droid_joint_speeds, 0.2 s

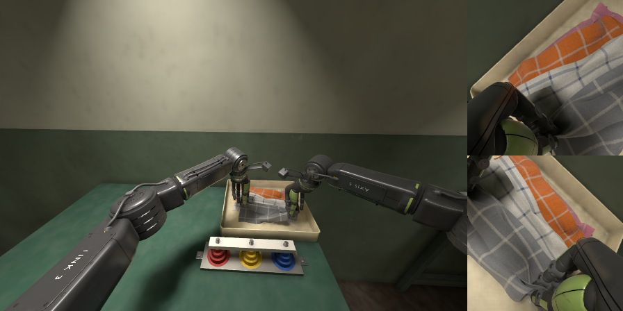R joints 96 41 -99 82 -92 67 -144, 567 -199 855, -31 5 -95, 94 14 -30, 0, tips 18 42 125, 22 54 127, 7 53 127, -12 47 122, -28 49 110. L joints 86 3 -78 52 70 -77 41, 610 -24 858, -29 -3 -96, -95 16 28, 0, tips 16 -41 125, 22 -52 126, 6 -49 124, -13 -47 122, -28 -49 109. Torso joints 308. Base. Camera 116 2 1309, 90 4 -44, 4 -100 0

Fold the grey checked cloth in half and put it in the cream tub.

[0.00, -0.02, -0.02, 0.00, -0.01, 0.03, 0.02, 1.00, 0.000, 0.000, 0.000, 0.000, 0.000, 0.000, 0.000, 0.000, 0.000, 0.000, 0.000, 0.000, 0.000, 0.000, 0.000, -0.03, 0.00, 0.01, 0.01, 0.03, -0.04, 0.01, 1.00, 0.000, 0.000, 0.000, 0.000, 0.000, 0.000, 0.000, 0.000, 0.000, 0.000, 0.000, 0.000, 0.000, 0.000, 0.000, 0.000, 0.000, 0.000, 0.00]
